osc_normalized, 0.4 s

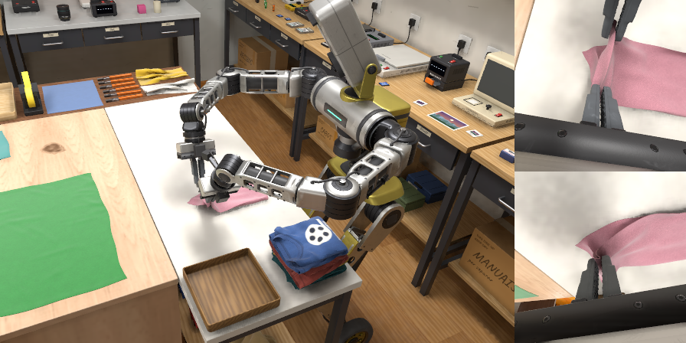R 525 -92 926, 7 44 -90, -100 1 -8, 8. L 527 3 924, 6 -53 -85, -100 1 -8, 4. Base. Camera 905 961 1767, -39 -71 -58, -89 45 5

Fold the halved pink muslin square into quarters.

[0.065, -0.013, -0.151, 0.071, 0.068, 0.003, 0.92, 0.064, -0.004, -0.155, 0.086, 0.071, -0.002, 0.88, 0.000, 0.000, 0.000]
